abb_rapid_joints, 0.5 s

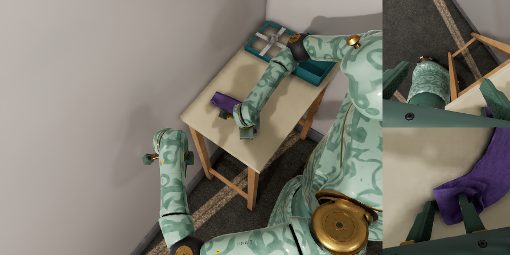R joints 62 20 -90 98 89 -115 96, 395 -81 18, 7 -19 -98, 38 -90 20, 38. L joints 87 41 -87 98 117 -107 115, 491 199 182, 0 0 -100, 41 -91 0, 110. Torso joints 359. Base. Camera 178 423 1161, 33 -33 -89, -87 -47 -15
T_ROB_R: MoveAbsJ [61.9,19.5,-89.8,98.3,88.8,-115.3,96.0], vmax, fine, tool0;
T_ROB_R: g_MoveTo 37.9;
T_ROB_L: MoveAbsJ [87.4,41.1,-87.0,98.1,117.1,-106.8,115.0], vmax, fine, tool0;
T_ROB_L: g_MoveTo 110.0;
Set_torso [358.7];
Set_base [0.0,0.0,0.0];

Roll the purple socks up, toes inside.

T_ROB_R: MoveAbsJ [62.0,19.6,-89.7,98.3,89.1,-115.2,95.9], vmax, fine, tool0;
T_ROB_L: MoveAbsJ [87.4,41.0,-87.0,98.0,117.1,-106.8,114.9], vmax, fine, tool0;
Set_base [0.0,0.1,0.0];
